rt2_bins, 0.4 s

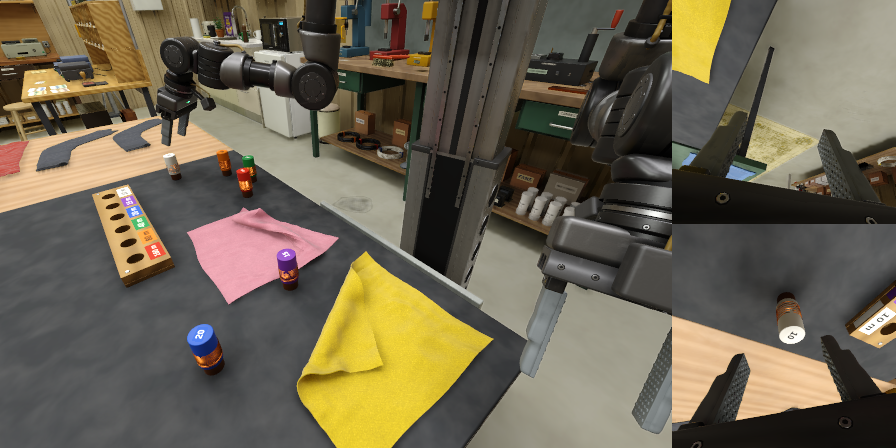R 299 -620 924, 23 -35 -91, 84 54 0, 66. L 431 298 946, 49 5 -87, -11 99 0, 66. Base. Camera 650 230 1189, -63 -53 -57, -63 78 -2

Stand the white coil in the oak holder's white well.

0 131 127 120 128 128 128 141 128 128 128 128 128 128 103 128 128 128
